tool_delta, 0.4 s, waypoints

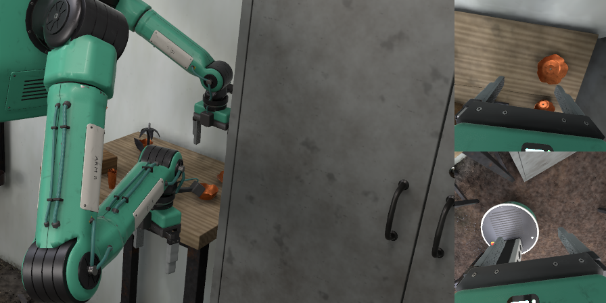R -79 766 1268, 0 100 0, 63 0 -77, 110. L 32 714 1788, 4 99 10, 81 2 -59, 103. Camera 819, 4 38 93, 99 -10 0

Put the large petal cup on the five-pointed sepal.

R500501500500500500500 L520557554497489513500
